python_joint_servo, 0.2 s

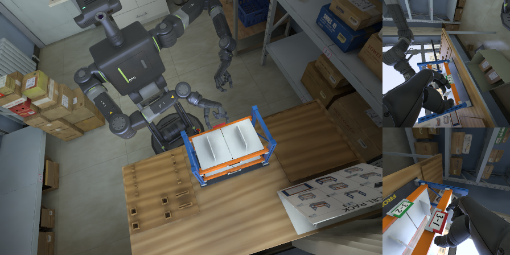R joints 82 -4 -88 88 23 -68 7, 516 190 235, 79 -21 -57, 25 97 -1, 48, tips 16 3 125, 15 90 126, 6 44 73, -10 41 64, -22 39 58. L joints 87 110 -105 127 133 -29 -127, 339 363 174, 76 0 -64, 0 100 0, 24, tips 15 -27 125, 24 -66 125, 6 -66 125, -10 -40 66, -22 -39 59. Torso joints 365. Base. Camera 899 -2 1069, -47 8 -88, 51 84 -19
right.servo_j([1.430, -0.074, -1.528, 1.533, 0.399, -1.189, 0.122])
right.gripper.move(0.048)
right.move_thumb(0.016, 0.003, 0.125)
right.move_index(0.015, 0.090, 0.126)
right.move_middle(0.006, 0.044, 0.073)
right.move_ring(-0.010, 0.041, 0.064)
right.move_little(-0.022, 0.039, 0.058)
left.servo_j([1.511, 1.918, -1.836, 2.214, 2.313, -0.501, -2.214])
left.gripper.move(0.024)
left.move_thumb(0.015, -0.027, 0.125)
left.move_index(0.024, -0.066, 0.125)
left.move_middle(0.006, -0.066, 0.125)
left.move_ring(-0.010, -0.040, 0.066)
left.move_little(-0.022, -0.039, 0.059)
torso.move(0.365)
base.move(0.000, 0.000, 0.000)

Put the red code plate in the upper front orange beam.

right.gripper.move(0.049)
right.move_thumb(0.015, 0.003, 0.125)
right.move_middle(0.006, 0.043, 0.074)
right.move_ring(-0.010, 0.041, 0.065)
right.move_little(-0.022, 0.039, 0.059)
left.move_index(0.024, -0.067, 0.125)
left.move_little(-0.021, -0.039, 0.060)
